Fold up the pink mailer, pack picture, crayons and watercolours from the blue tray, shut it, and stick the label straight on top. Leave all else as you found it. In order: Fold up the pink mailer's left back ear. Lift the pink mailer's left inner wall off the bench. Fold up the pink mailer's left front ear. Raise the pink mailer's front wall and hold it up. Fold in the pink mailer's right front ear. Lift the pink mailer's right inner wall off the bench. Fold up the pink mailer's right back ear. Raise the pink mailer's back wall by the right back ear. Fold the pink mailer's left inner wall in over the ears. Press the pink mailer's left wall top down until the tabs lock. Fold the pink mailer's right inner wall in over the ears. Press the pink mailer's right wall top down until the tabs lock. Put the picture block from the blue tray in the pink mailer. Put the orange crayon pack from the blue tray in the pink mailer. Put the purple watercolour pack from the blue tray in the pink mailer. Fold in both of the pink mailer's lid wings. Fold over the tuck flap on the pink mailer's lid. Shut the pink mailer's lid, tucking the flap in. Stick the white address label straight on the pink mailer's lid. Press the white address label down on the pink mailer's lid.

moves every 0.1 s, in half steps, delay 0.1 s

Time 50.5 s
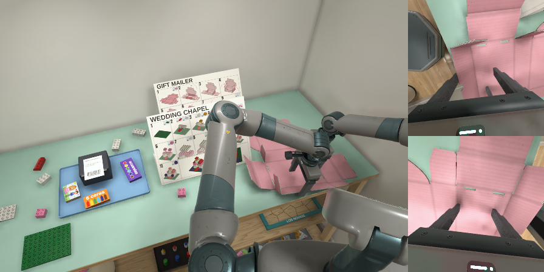C545 R608749448480598496518500402096e670649388 L593741423498599516484484597104e514647411

L491474542496498500500
L492486544487500499500
L492500544477500496500
L492518540472500494500
L493534531467498494500
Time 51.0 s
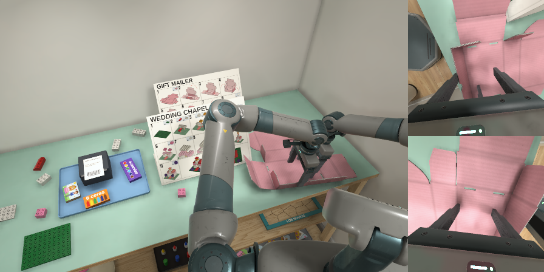C545 R608749448480598497518500402096e669649388 L591736431498599511484489598105e512647411

L495548519469500493500
L497556510e509552505
L499556503
L501544502
R499514496 L499534503
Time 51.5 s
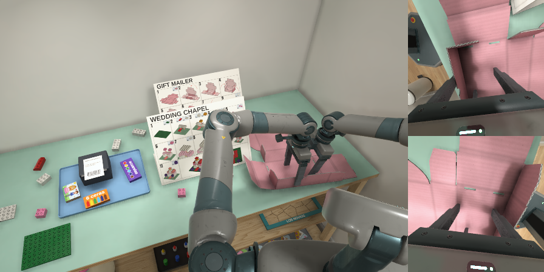C545 R608749448480598497518500402096e670649388 L591745435502600492484508598105e512658413

R498502501 L497526503
R496486506 L497522503
R496472510
R494464513 L497518499498500501500
R497472508
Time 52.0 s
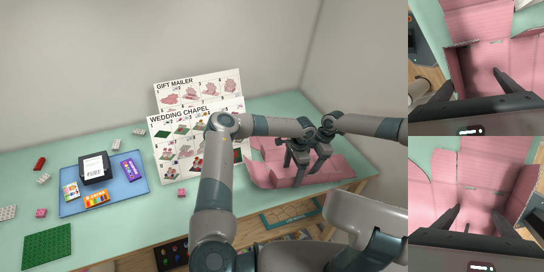C545 R608747449480598496518500402096e669649389 L591748435502600494483506598104e512660413

hold
hold
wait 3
R498500501
R499502503
hold
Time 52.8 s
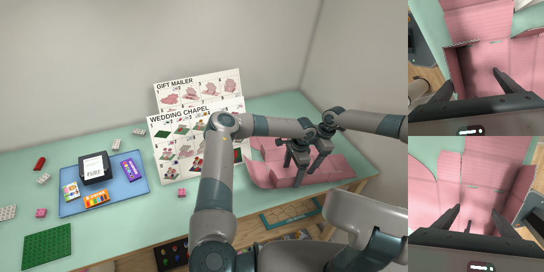C545 R608744450480598497518500402096e669647388 L591748435501600495483505598104e512659413

hold
R498500501
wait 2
R524466480501500493460e512462487
R553436459502502484460e529428469
R588416450504502479460e546410454
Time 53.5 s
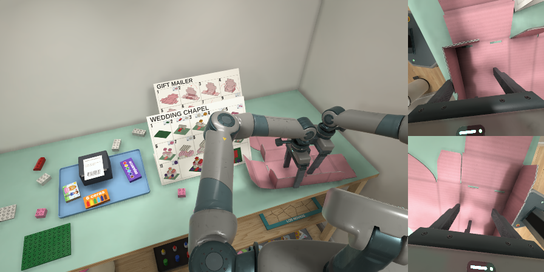C545 R608743449481598497519500402089e669647388 L591748435501600495483505598104e512659413

R609424450504502477460e563436447
R622440449501502476460e573464445
R622458440501502476480
R609486424501502476500e578496443
R592518413503500475500e568504449
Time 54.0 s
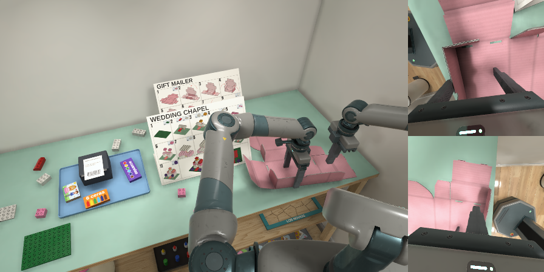C545 R630729438497600500517501401000e683632376 L591748435501600495483505598104e512659413

R560566429503500475500e542538481
R531596459502500478500e512560513
R501582497500502485500e482558535
R483546528
R472512554
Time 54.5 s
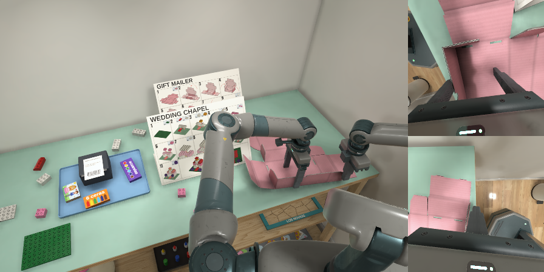C545 R643741426512599502517500401000e691639373 L591749435501600495483505598104e512659413

R465502568499500503500
R444500564498500512500
R421500551496500523500
R403498528496500532500e477530522
R399498506495500536500e490528513
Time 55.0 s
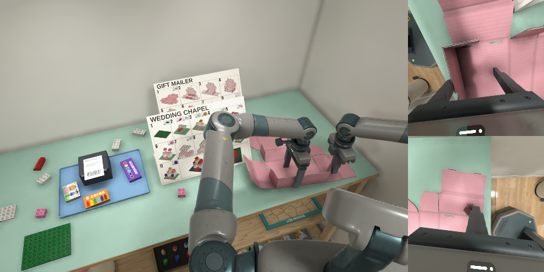C545 R634742438508600500516499401000e683644380 L591749436501600495483505598103e512659413

R415498482497500529500
R436498465497500520500
R464498463500500511500
R484500470
R495500483
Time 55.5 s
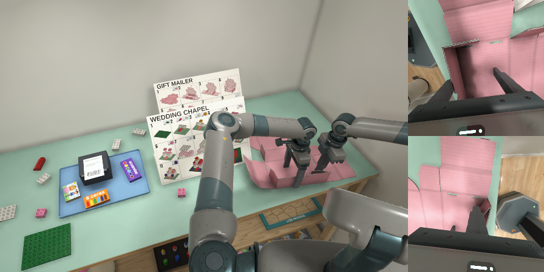C545 R618742436489599498516500401000e683648381 L591749436501600495483505598104e512659413

R499498496
R500486526
R500466554
R506436558e473480513
R513412544500504500500e484464502
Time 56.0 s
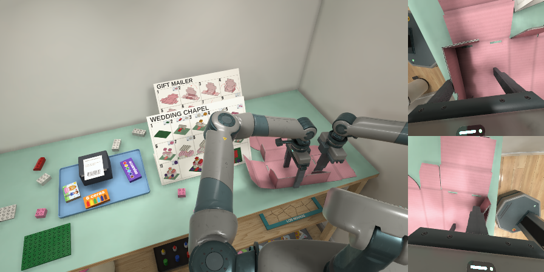C545 R617740437488599498516500401000e682648381 L591749436501600495483505598104e512659413

R524420527500522496500e493458494
R533444517499542492500e493462494
R538472513497558488500
R539486512498566486500
R539494512498568486500
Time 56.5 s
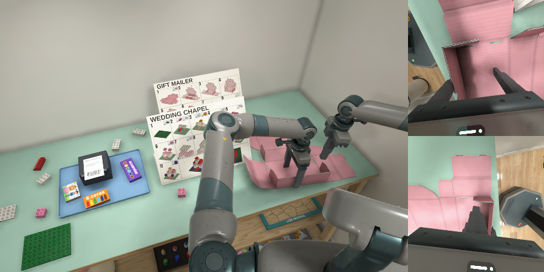C545 R623727444491600499496499400000e680640380 L591749436501600496483505598104e512659413

R537498511498566486500e484482504
R527500509498546490500
R512498504500524494500
hold
hold
